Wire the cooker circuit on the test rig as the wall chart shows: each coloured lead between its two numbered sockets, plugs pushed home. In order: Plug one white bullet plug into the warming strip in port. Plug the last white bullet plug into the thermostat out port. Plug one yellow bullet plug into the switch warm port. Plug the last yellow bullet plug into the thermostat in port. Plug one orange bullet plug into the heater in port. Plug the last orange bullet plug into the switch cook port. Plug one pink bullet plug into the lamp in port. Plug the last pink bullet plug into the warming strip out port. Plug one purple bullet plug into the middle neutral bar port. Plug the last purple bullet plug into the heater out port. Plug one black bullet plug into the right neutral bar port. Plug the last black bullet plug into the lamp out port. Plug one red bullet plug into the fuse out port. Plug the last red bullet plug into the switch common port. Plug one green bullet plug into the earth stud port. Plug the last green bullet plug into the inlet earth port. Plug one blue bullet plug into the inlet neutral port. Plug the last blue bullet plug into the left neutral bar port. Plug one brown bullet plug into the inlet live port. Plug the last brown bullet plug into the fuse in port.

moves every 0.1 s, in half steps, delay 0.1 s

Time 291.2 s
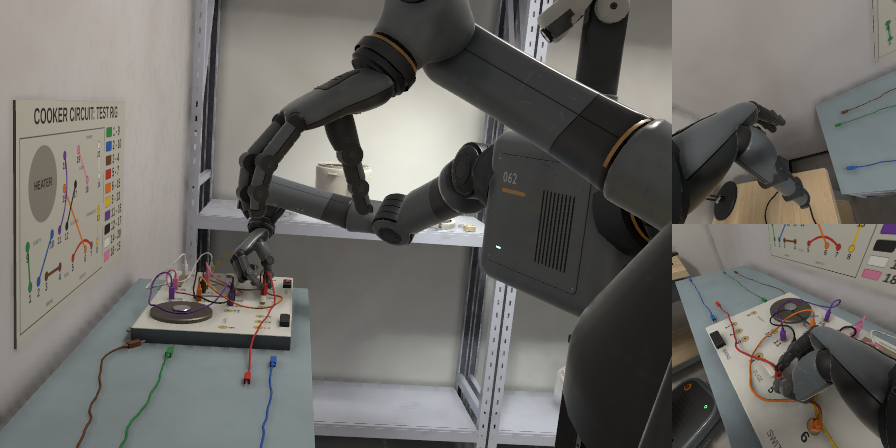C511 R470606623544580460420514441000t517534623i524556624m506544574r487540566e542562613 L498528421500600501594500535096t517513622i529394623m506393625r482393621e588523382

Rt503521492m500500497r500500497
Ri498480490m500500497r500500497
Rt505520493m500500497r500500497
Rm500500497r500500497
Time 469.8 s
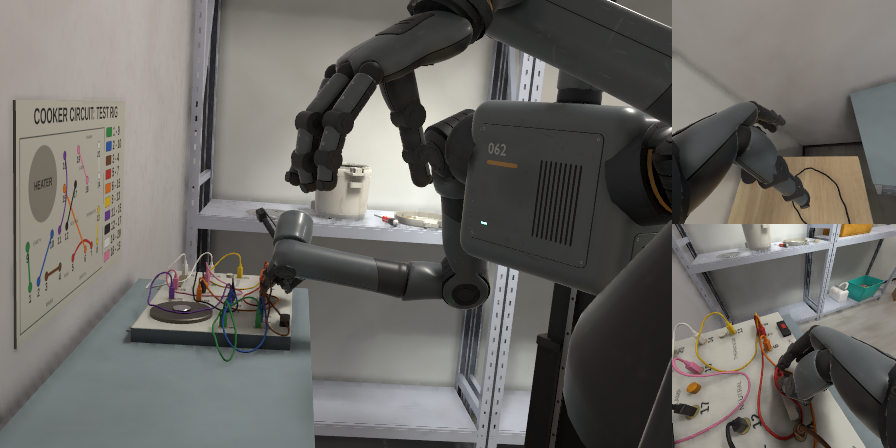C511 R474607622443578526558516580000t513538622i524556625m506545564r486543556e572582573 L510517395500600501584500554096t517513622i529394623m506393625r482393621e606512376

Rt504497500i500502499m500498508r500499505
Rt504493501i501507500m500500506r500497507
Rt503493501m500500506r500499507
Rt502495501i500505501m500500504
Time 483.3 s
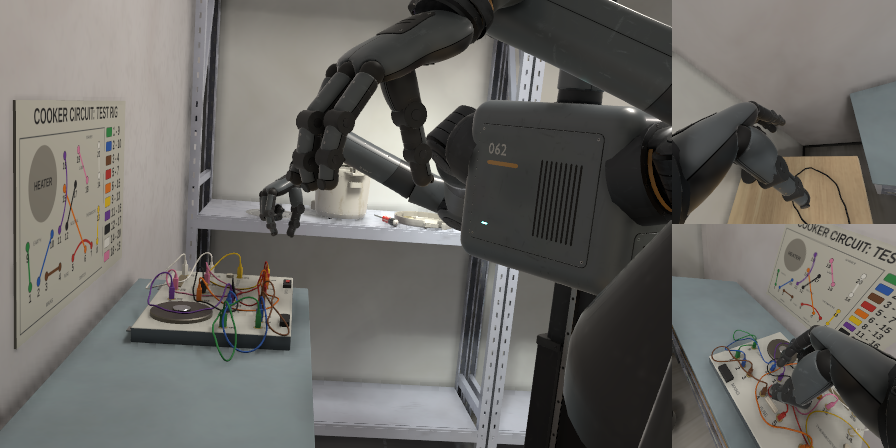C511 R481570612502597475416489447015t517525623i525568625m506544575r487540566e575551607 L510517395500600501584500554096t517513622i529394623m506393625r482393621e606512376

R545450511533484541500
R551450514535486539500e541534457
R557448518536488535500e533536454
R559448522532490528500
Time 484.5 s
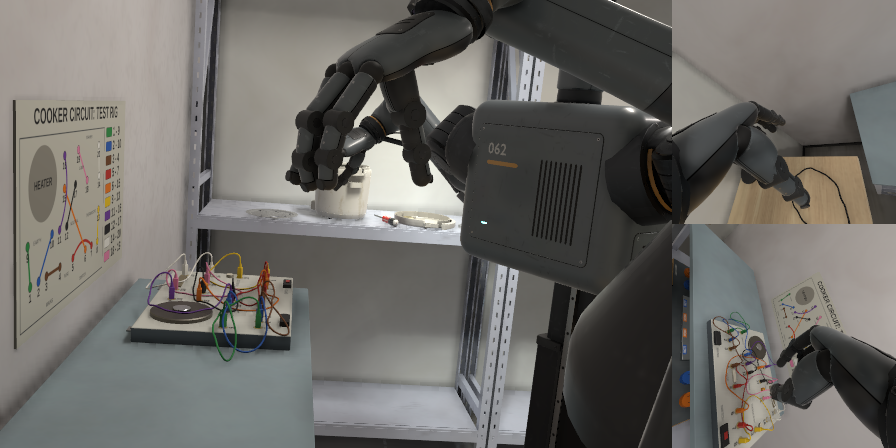C511 R505546623460591514434482427014t517525623i525568625m506544575r487540566e595556594 L510517395500600501584500554096t517513622i529394623m506393625r482393621e606512376

E490500
E465500
E432500
E400500
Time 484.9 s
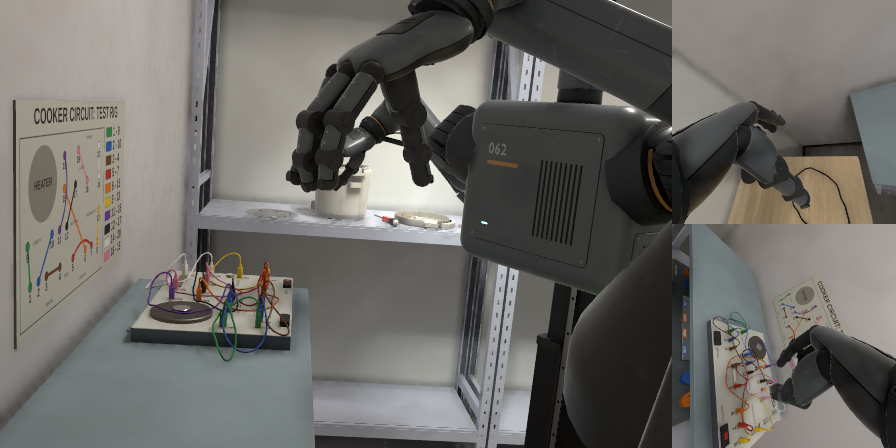C511 R505546623460591514434482427014t517525623i525568625m506544575r487540566e595556594 L510517395500600501584500554096t517513622i529394623m506393625r482393621e606512376

E380500
E376500
R500500500 E390500
E420500
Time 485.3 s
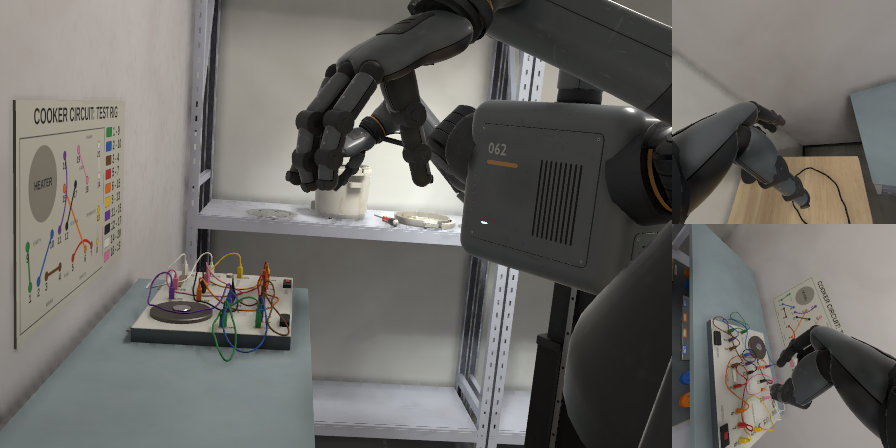C511 R505546623461591514434482427014t517525623i525568625m506544575r487540566e595556594 L510517395500600501584500554096t517513622i529394623m506393625r482393621e606512376

hold
hold
hold
hold
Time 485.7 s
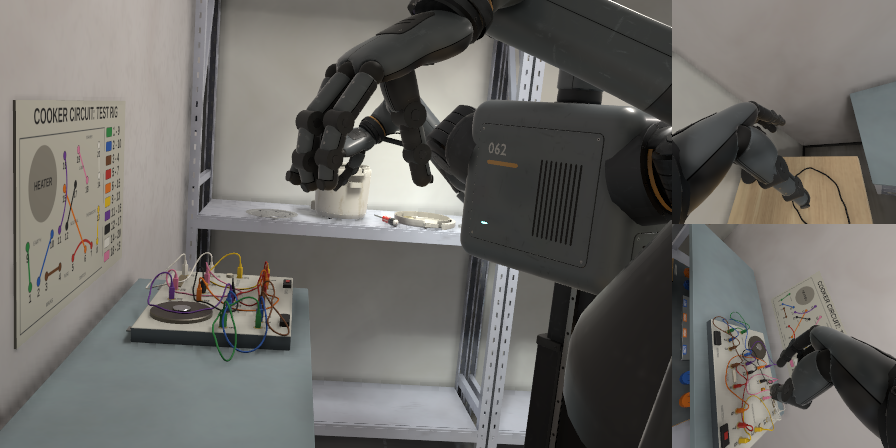C511 R505546623461591514434482427014t517525623i525568625m506544575r487540566e595556594 L510517395500600501584500554096t517513622i529394623m506393625r482393621e606512376

hold
hold
hold
hold
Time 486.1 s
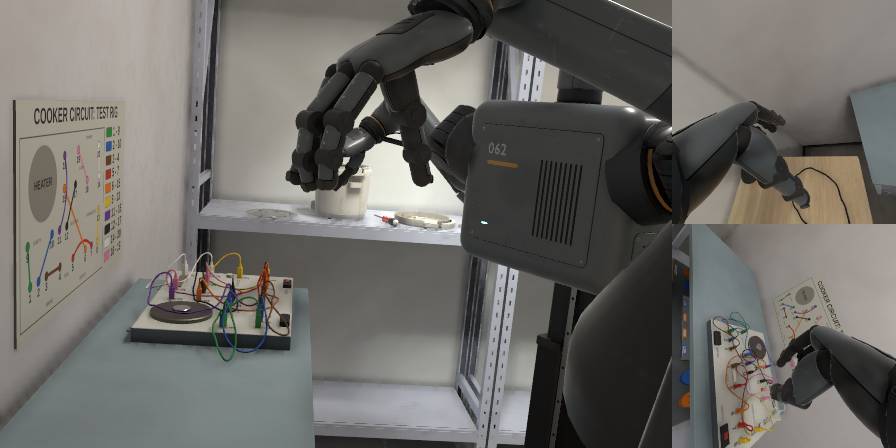C511 R505546623461591514434482427014t517525623i525568625m506544575r487540566e595556594 L510517395500600501584500554096t517513622i529394623m506393625r482393621e606512376

hold
hold
hold
hold
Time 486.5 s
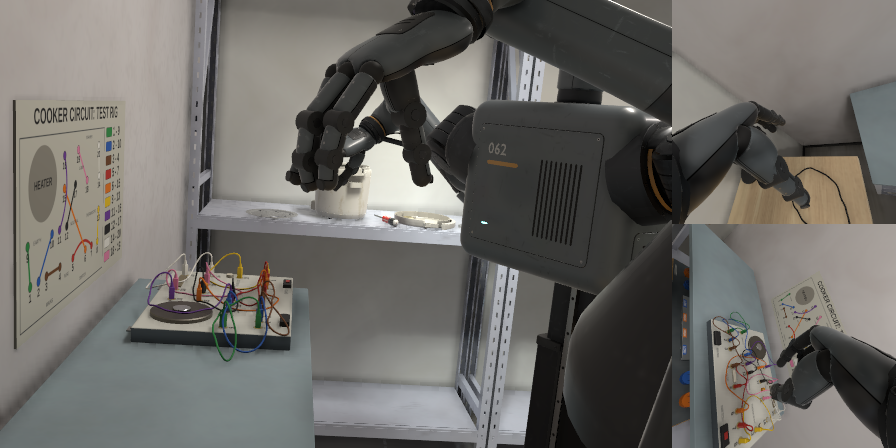C511 R505546623461591514434482427014t517525623i525568625m506544575r487540566e595556594 L510517395500600501584500554096t517513622i529394623m506393625r482393621e606512376

done
